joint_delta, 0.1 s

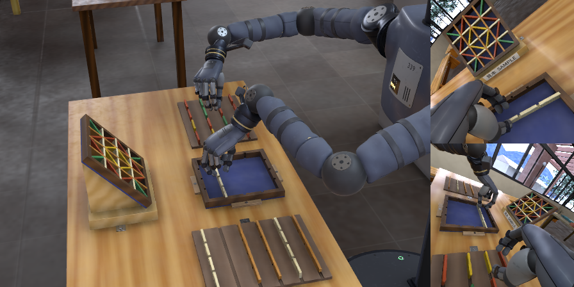R joints 51 68 -52 86 124 -60 -51, 540 -319 96, 0 34 -94, 57 77 28, 23, tips 15 28 124, 24 66 125, 6 67 125, -10 40 66, -22 39 59. L joints 68 9 -74 87 31 -90 73, 589 -42 58, 0 -1 -100, -100 -6 0, 18, tips 15 -30 125, 24 -63 125, 6 -64 126, -10 -40 66, -22 -39 59. Torso joints 624. Base. Camera 832 1222 929, -16 -84 -53, -98 20 -3

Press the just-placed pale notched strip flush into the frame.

R500500500500500500500501t500500500i500500500m500500500l500500500 L496502498502497503501501t500500500i500500500m500500500r500500499l500500500 B500500500
